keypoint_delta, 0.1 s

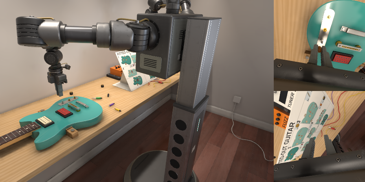R 108 250 1430, 0 100 0, 100 0 8, 28. L -420 449 897, -1 100 0, 80 0 -60, 10. Base. Camera 560, 1 43 90, 100 -3 0

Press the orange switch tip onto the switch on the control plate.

R500500500 L508515499493499506510500494 B500500500
